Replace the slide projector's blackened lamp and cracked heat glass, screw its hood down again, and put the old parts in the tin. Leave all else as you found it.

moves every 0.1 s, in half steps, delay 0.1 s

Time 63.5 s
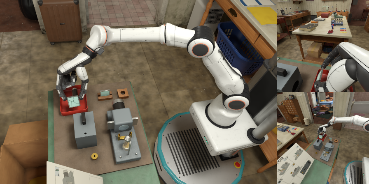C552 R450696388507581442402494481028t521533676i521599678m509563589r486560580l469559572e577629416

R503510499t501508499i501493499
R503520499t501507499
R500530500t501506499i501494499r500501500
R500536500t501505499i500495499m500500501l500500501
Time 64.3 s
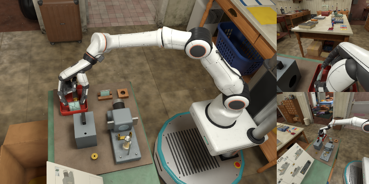C552 R450706388507581442402495480028t521532676i521600678m509563590r486560581l469559573e576631416

R499510516m500500502r500500501l501500501
R498510518
R498512518m500500501r500500501
R497512514
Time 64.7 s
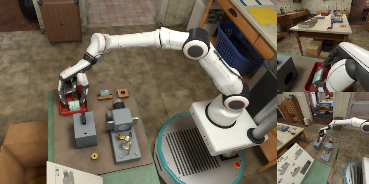C552 R449709392507581442402494480028t521532676i522600678m509563593r486560582l469558575e574633417

R499506508m500500501l500500501
hold
hold
hold
R503500499t500502500i500498500
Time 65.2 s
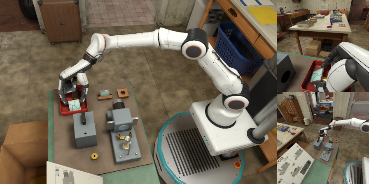C552 R449711393507581442402495480028t521532676i522600678m509563594r486560583l469558575e573634419

Rt500499500i500499500
Ri500501500
R502496501t500498500i500502500
R502494501t500498500i500503500
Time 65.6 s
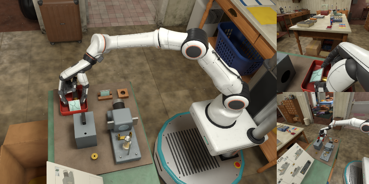C552 R449711393507581442402495480030t521531676i521601678m509563594r486560583l469558575e573634418

R502492501t500497500i500503500
R501482504t500495500i500505500m500499505r500498504l501498503
R501468509i500505500m500499508r500497505l501498504
R511454517503500503500t500497500m500500508r500498505l501498504
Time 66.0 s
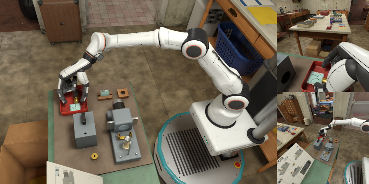C552 R449709394507581442402494481037t521526676i521606678m509562597r486558586l469557577e573634419

R529448521507500504500m500500506r500498504l501498504
R557452524516500508500r500500503l501499503
R580464525524502510500m500500502r500500503l500500503
R597476527530504512500r500500503
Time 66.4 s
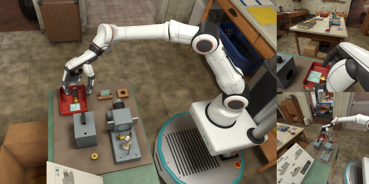C552 R457699399503586449402491481040t521525676i521609678m509562604r486557591l470555582e581626418

R602488529532502511500r500500502l500501502
R595496524530500510500
R578500520525500508500
R556502515518500504500
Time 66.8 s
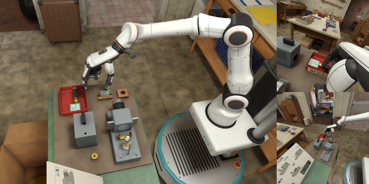C552 R476697406492594467403485481040t521525676i521609678m509562605r486557593l470556584e605610412

R539502509513500500500
R521500505
R506500500503498499500
hold
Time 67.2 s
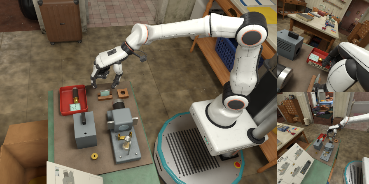C552 R483697408490596474403484481040t521525676i521609678m509562605r486557593l470556585e614606409

hold
R502498501
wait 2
R501498503
hold
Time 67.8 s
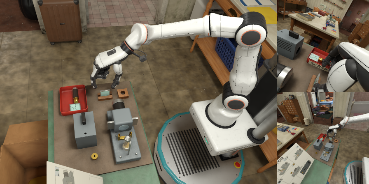C552 R483698408490596475403485480040t521525676i521609678m509562605r486557593l470556585e614607410

hold
hold
R506512500500502500500t500505500i500495500
R508526501500506500500
